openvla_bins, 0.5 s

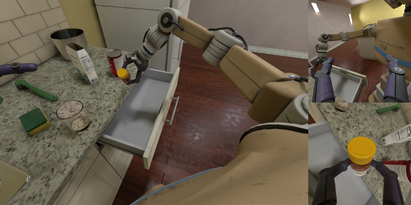R -132 -121 610, -62 52 59, -51 -84 20, 41, tips 0 -28 145, 0 30 146. L -238 -9 206, 98 -1 21, 13 81 -57, 126, tips 0 75 146, 0 -74 147. Camera 1516, 0 -68 -74

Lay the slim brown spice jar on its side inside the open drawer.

153 137 146 174 115 75 53 128 128 128 128 128 128 128 128 128 128 128 128 255 128 128 128 128 128 128
